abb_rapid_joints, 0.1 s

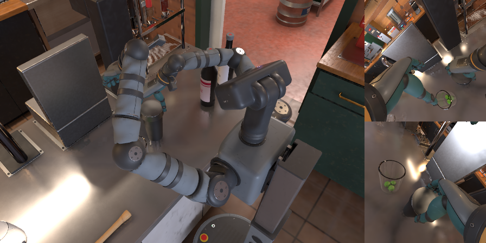R joints 106 27 -84 93 -87 66 -153, 464 36 1092, -6 8 -100, 71 71 1, 87, tips 15 -3 125, 21 98 125, 4 101 125, -12 96 122, -27 96 107. L joints 138 33 -90 80 98 -98 47, 452 130 1279, 0 0 -100, -100 0 0, 96, tips 15 12 123, 21 -106 124, 4 -106 125, -13 -107 122, -28 -104 102. Torso joints 715. Camera -137 511 1888, 44 -48 -76, -76 -65 -3
T_ROB_R: MoveAbsJ [105.6,26.6,-83.5,93.2,-86.6,65.9,-152.9], vmax, fine, tool0;
T_ROB_R: g_MoveTo 87.0;
T_ROB_R: Set_thumb [14.6,-2.6,124.6];
T_ROB_R: Set_index [21.1,98.2,125.4];
T_ROB_R: Set_middle [4.0,100.6,125.2];
T_ROB_R: Set_ring [-12.2,96.2,121.9];
T_ROB_R: Set_little [-27.4,95.6,106.7];
T_ROB_L: MoveAbsJ [138.5,33.1,-90.1,79.8,98.4,-97.7,47.3], vmax, fine, tool0;
T_ROB_L: g_MoveTo 96.0;
T_ROB_L: Set_thumb [15.0,12.0,123.1];
T_ROB_L: Set_index [21.1,-105.6,124.2];
T_ROB_L: Set_middle [4.0,-106.2,125.3];
T_ROB_L: Set_ring [-12.5,-106.9,121.5];
T_ROB_L: Set_little [-28.1,-104.4,102.2];
Set_torso [715.4];

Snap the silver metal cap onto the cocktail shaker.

T_ROB_R: MoveAbsJ [104.6,26.8,-84.1,93.8,-87.4,65.2,-152.7], vmax, fine, tool0;
T_ROB_R: g_MoveTo 72.1;
T_ROB_R: Set_thumb [15.0,43.0,120.3];
T_ROB_R: Set_index [20.0,73.4,127.3];
T_ROB_R: Set_middle [4.5,84.9,125.2];
T_ROB_R: Set_ring [-10.8,88.0,122.7];
T_ROB_R: Set_little [-27.7,96.2,106.7];
T_ROB_L: MoveAbsJ [138.4,33.0,-90.1,79.5,98.3,-97.7,47.1], vmax, fine, tool0;
